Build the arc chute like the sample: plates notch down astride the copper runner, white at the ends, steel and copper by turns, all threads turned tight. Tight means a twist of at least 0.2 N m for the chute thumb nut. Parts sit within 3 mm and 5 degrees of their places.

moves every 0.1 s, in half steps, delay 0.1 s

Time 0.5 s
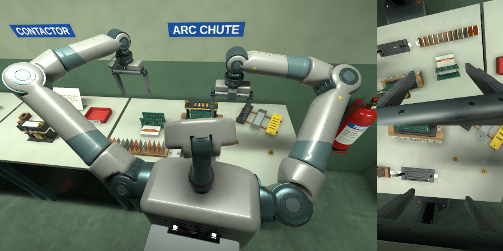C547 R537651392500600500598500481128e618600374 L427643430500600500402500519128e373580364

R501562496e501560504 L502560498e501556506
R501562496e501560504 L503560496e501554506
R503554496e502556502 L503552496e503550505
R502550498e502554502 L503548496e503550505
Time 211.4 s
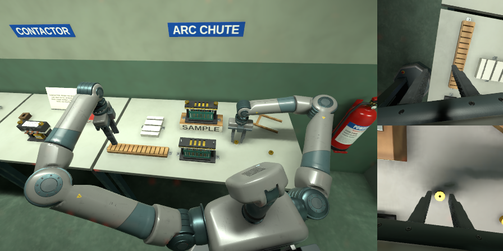C547 R561731420500600500598500481044e644652402 L405668382500600500482500598060e398620299

hold
hold
hold
R502498498
R502484498500500500492
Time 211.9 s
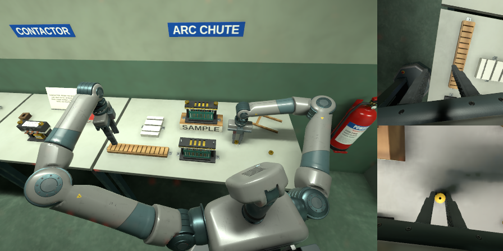C547 R561733420500600500598500481026e644653403 L405668382500600500482500598060e398620299

R499462496
R489430492e489460490
R478406487500498500500
R467406479500482500500
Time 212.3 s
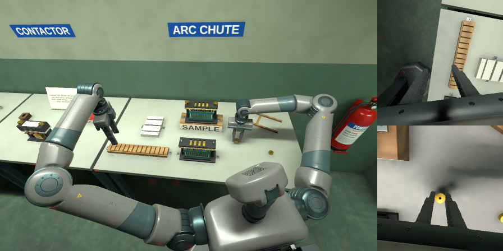C547 R560723419500600500598500481026e642647401 L405668382500600500482500598060e398620299

R455418473500464500500
R440430467500450500500
R427432459500442500500e432466510
R418432454500438500500e420462509
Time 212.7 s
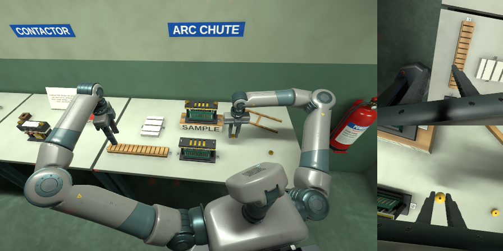C547 R550710413500600500600500508026e634641402 L405668382500600500482500598060e398620299

R412430451500436500500
R408430449500438500500
R410432449500438500500
R416436452500440502500
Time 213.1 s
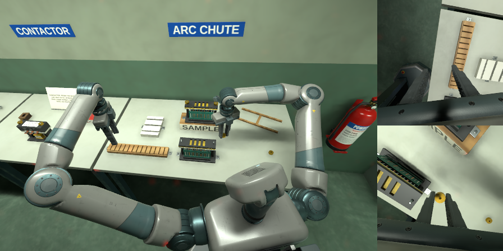C547 R533698405501600500589499545026e618634403 L405668382500600500482500598060e398620299

R423444457500444502500e421480499
R440470465500456502500e437490501
R459498476500472500500e455500504
R480518487500486500500
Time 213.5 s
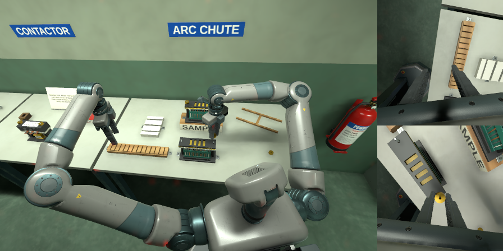C547 R521691398500600500573500569026e606632403 L405668382500600500482500598060e398620299

R495524495
R500518498
hold
hold
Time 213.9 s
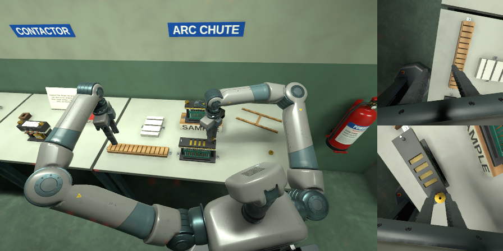C547 R520695398500600500571500571026e605633404 L405668382500600500482500598060e398620299

hold
hold
R512500490
R519502482
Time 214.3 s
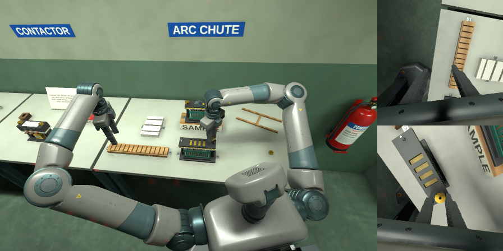C547 R520695397500600500571500570026e605633404 L405668382500600500482500598060e398620299

R519504482
R514504486
hold
hold
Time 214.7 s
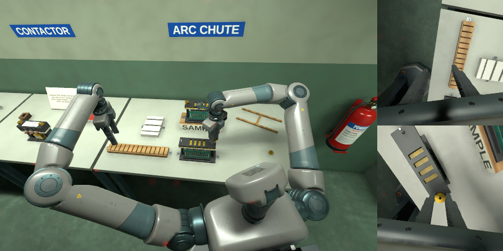C547 R523696395500600500571500570026e607634404 L405668382500600500482500598060e398620299

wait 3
R502500498
R502502498
R502504498
R502506500
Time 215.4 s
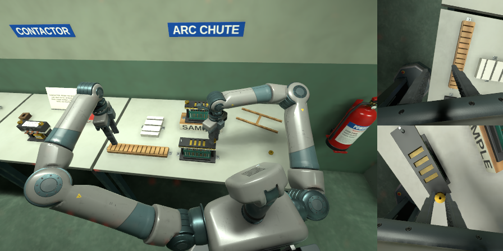C547 R523696395500600500571500570026e607634404 L405668382500600500482500598060e398620299

R500508500
R502510498
R502510498
R502512498
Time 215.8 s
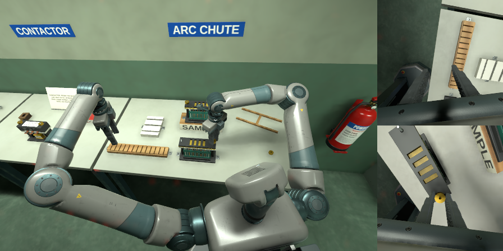C547 R523698395501600500571500570026e607635404 L405668382500600500482500598060e398620299

R502512498
hold
R503504496
hold
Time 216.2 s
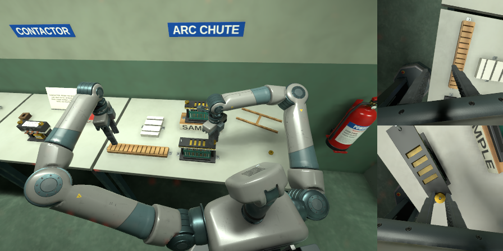C547 R523700395500600500571500570026e607636405 L405668382500600500482500598060e398620299

R502498498
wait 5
R500498498500508502500
R500498498500546502500
R500498498500588502500e500470484
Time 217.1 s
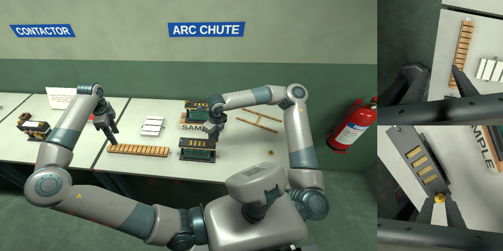C547 R523700395500600500577500564026e607635404 L405668382500600500482500598060e398620299

R501498496500618500500
R501498496500630500500e500450472
R501498496500632500500
R501498496500632500500e497448467
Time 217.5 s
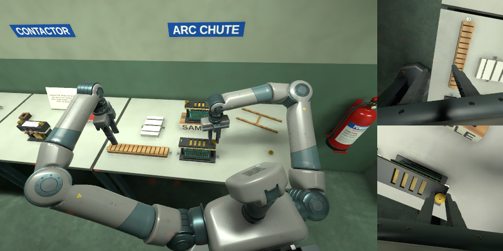C547 R523700395500600500600500494026e607627400 L405668382500600500482500598060e398620299

R501498496500632500500
R501498496500632500500e492446460
R500498498500632500500
R500498498502632500500
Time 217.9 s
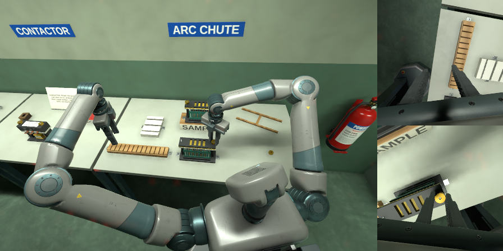C547 R523700395500600499565499424026e606617393 L405668382500600500482500598060e398620299

R500498500502632500500e484444453
R502498498502632500500
R502498498502632500500e476442444
R502498498502634500500
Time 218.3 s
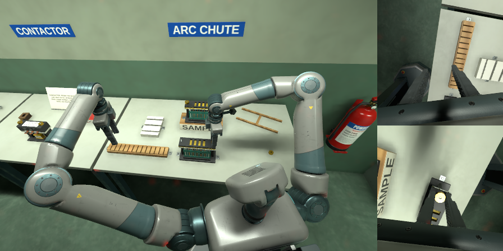C547 R523700395500600499489500401024e603607384 L405668382500600500482500598060e398620299

R502498498502632500500e466446439
R502498498502632500500
R502498498500632500500
R502496498500632500500e449452430
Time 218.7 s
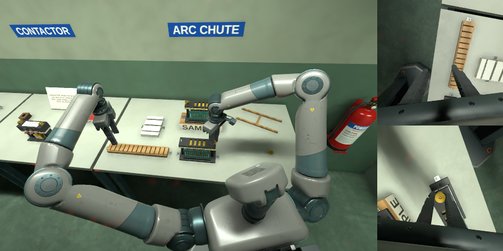C547 R523700395500600500420500440024e598598373 L405668382500600500482500598060e398620299

R500496498500632500500
R501496496502632498500
R501496496502632498500
R501496496500632498500
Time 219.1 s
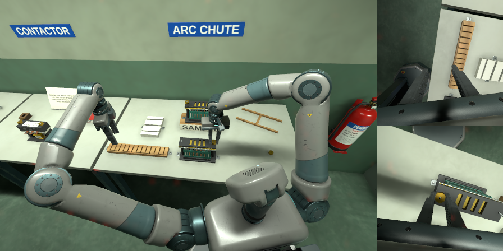C547 R523700395500600500402500518024e588590360 L405668382500600500482500598060e398620299

R500496498500630500500e454484453
R500496498500622500500e477496480
R500496498500586500500e494502501
R500496498500544500500
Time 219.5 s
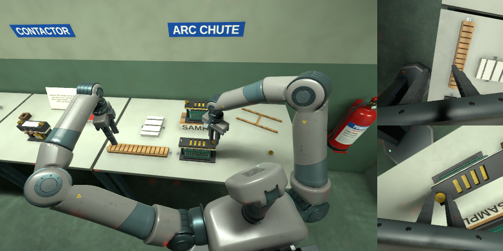C547 R523700395500600500438500579024e583588353 L405668382500600500482500598060e398620299

R500496498500514500500
hold
hold
R502498498500500500500
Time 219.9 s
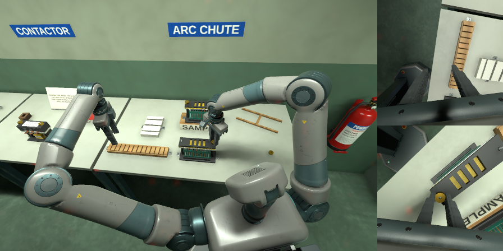C547 R523700395500600500444500583024e583588353 L405668382500600500482500598060e398620299

hold
hold
hold
R502498498500498500511
hold
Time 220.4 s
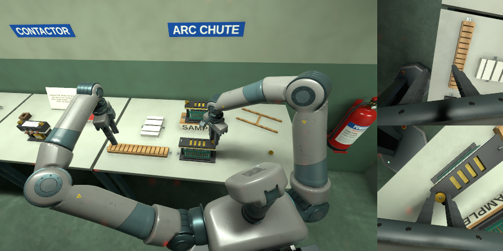C547 R523700395500600500444500583026e583588353 L405668382500600500482500598060e398620299

hold
hold
hold
R503498496500468500500e532516545
R501498496500426500500e576546602
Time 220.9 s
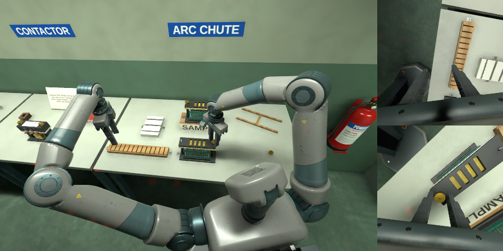C547 R523700395500600500440500580035e584589355 L405668382500600500482500598060e398620299

R500498498500392500500e603576644
R502498502500378502500
R501498504500376502500
R500498498500374502500
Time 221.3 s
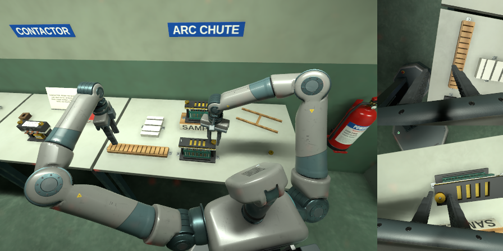C547 R523700396500600500403500523035e600601377 L405668382500600500482500598060e398620299

R501498496500374500500
R503498496500374500500
R504498501500376500500
R502500498500376500500e515554549
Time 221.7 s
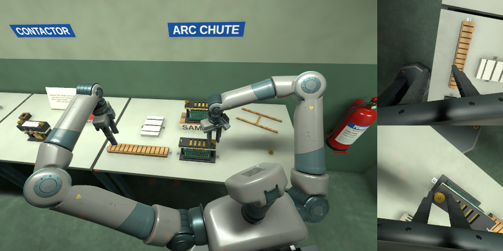C547 R523700395500600500415500448035e605611387 L405668382500600500482500598060e398620299

R502500498500376500500
R501498496500374500500
R502498498500374500500e508554542
R502498498500374500500
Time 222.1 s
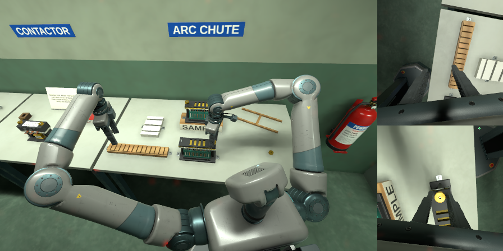C547 R522700395500600500476500403035e607620395 L405668382500600500482500598060e398620299

R504500499500374500500
R502500498498374500500e499552534
R502500498498374500500
R500498498500374500500
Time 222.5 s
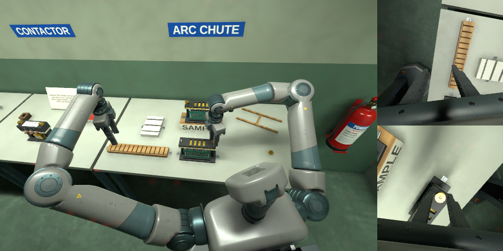C547 R523700395500600500551500414035e608629401 L405668382500600500482500598060e398620299

R503498496500376500500e494544525
R502498498500378500500e495532518
R502498498500378500500
R502500498500376500500
